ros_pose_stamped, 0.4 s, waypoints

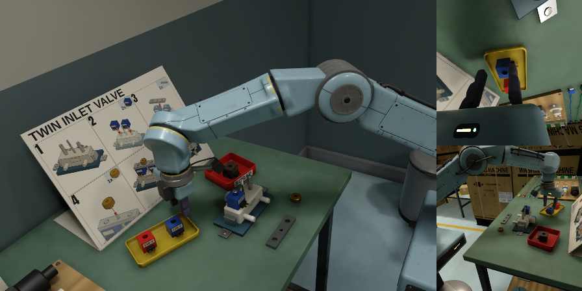R 608 386 63, 0 0 -100, -95 32 0, 40. Base. Camera 160 803 603, 53 -66 -53, -82 -57 -11
pose: {position: {x: 0.6084, y: 0.3864, z: 0.0631}, orientation: {x: -0.584, y: 0.812, z: 0.002, w: 0.001}}
gripper: {position: 0.0404}
base: {forward: 0.0000, left: 0.0000, turn_left: 0.000}

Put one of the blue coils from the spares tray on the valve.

pose: {position: {x: 0.6082, y: 0.4125, z: 0.0619}, orientation: {x: -0.568, y: 0.823, z: 0.001, w: 0.000}}
